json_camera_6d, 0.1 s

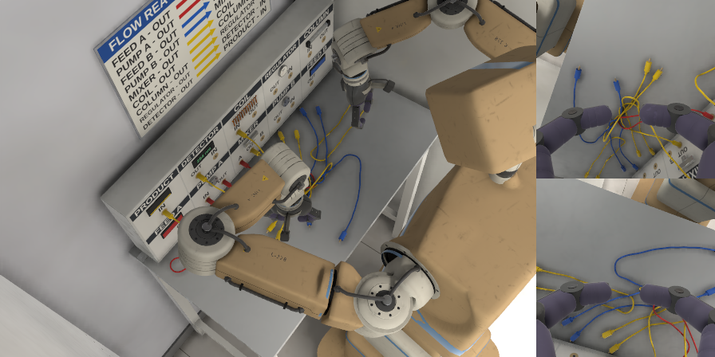R 246 -155 1406, 28 54 79, -36 82 -44, 22, tips 0 -20 130, 0 19 130. L 57 94 1280, 10 37 93, -99 -6 13, 22, tips 0 20 130, 0 -19 131. Base. Camera 1390, -9 -50 -86
{"right": {"position": [0.246, -0.155, 1.406], "rotation": [0.890, 0.164, -0.425, -0.361, 0.823, -0.439], "gripper": 0.022, "thumb": [0.000, -0.020, 0.130], "index": [0.000, 0.019, 0.130]}, "left": {"position": [0.057, 0.094, 1.280], "rotation": [-0.098, 0.929, -0.358, -0.990, -0.056, 0.127], "gripper": 0.022, "thumb": [0.000, 0.020, 0.130], "index": [0.000, -0.019, 0.131]}, "base": [0.000, 0.000, 0.000]}

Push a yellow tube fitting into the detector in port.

{"right": {"position": [0.246, -0.155, 1.406], "rotation": [0.890, 0.165, -0.424, -0.361, 0.823, -0.439], "gripper": 0.023, "thumb": [0.000, -0.020, 0.130], "index": [0.000, 0.020, 0.130]}, "left": {"position": [0.057, 0.094, 1.281], "rotation": [-0.098, 0.928, -0.359, -0.990, -0.056, 0.126], "gripper": 0.022, "thumb": [0.000, 0.020, 0.130], "index": [0.000, -0.019, 0.131]}, "base": [0.000, 0.009, 0.120]}
